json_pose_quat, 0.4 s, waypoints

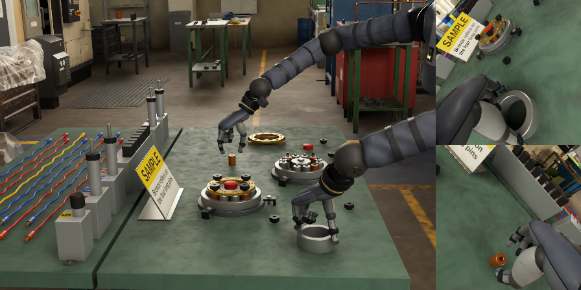R 679 -264 904, 0 0 -100, 98 17 0, 26, tips 15 18 124, 15 76 126, 6 44 74, -10 41 65, -21 39 59. L 518 368 885, 0 0 -100, -64 77 0, 66, tips 15 9 124, 15 -100 125, 6 -44 74, -10 -40 66, -22 -40 59. Base. Camera 753 1590 1435, -2 -96 -27, -100 2 -3
{"right": {"position": [0.679, -0.264, 0.904], "rotation": [0.000, -0.643, -0.766, 0.000], "gripper": 0.026, "thumb": [0.015, 0.018, 0.124], "index": [0.015, 0.076, 0.126], "middle": [0.006, 0.044, 0.074], "ring": [-0.010, 0.041, 0.065], "little": [-0.021, 0.039, 0.059]}, "left": {"position": [0.518, 0.368, 0.885], "rotation": [0.001, 0.341, -0.940, -0.002], "gripper": 0.066, "thumb": [0.015, 0.009, 0.124], "index": [0.015, -0.100, 0.125], "middle": [0.006, -0.044, 0.074], "ring": [-0.010, -0.040, 0.066], "little": [-0.022, -0.040, 0.059]}, "base": [0.000, 0.000, 0.000]}

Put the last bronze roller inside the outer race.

{"right": {"position": [0.678, -0.264, 0.898], "rotation": [-0.002, -0.642, -0.767, 0.000], "gripper": 0.020, "thumb": [0.015, 0.023, 0.124], "index": [0.015, 0.071, 0.126], "middle": [0.007, 0.043, 0.074], "ring": [-0.010, 0.040, 0.066], "little": [-0.021, 0.039, 0.058]}, "left": {"position": [0.518, 0.367, 0.884], "gripper": 0.058, "thumb": [0.015, 0.004, 0.124], "index": [0.015, -0.097, 0.125]}}
